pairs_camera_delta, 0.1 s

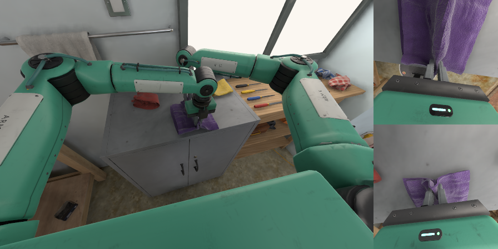R 4 -126 652, 2 70 71, 96 -21 18, 11. L 50 -12 557, -2 57 82, 96 -21 16, 10. Base. Head -12 50. Camera 1365, 0 -64 -77

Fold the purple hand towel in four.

R: position x=+0 y=-15 z=-18 rotation rx=+0.0 ry=+0.0 rz=-0.1 grip=-3 | L: position x=+0 y=-14 z=-18 rotation rx=-0.1 ry=+0.1 rz=+0.1 grip=-3 | base forward=+0 left=+0 turn_left=+0.0
